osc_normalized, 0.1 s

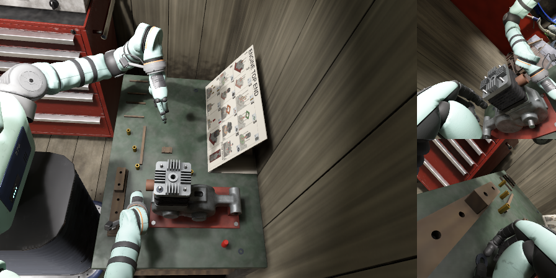R 404 1 778, 0 4 -100, 0 100 4, 6, tips 15 25 90, 15 51 92, 6 36 60. L 473 187 1082, 8 -20 -98, -37 90 -21, 41, tips 12 -2 105, 12 -76 105, 5 -36 62. Base. Camera 512 -331 1797, 12 51 -85, 99 -2 13

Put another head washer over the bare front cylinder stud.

[0.000, 0.000, 0.000, 0.000, 0.000, 0.000, 1.00, 0.000, 0.000, 0.000, 0.000, 0.000, 0.000, 0.000, 0.000, -0.008, 0.000, 0.000, 0.000, 0.000, 0.000, 0.000, -0.03, 0.000, 0.000, 0.000, 0.000, 0.000, 0.000, 0.000, 0.000, 0.000, 0.000, 0.000, 0.000]
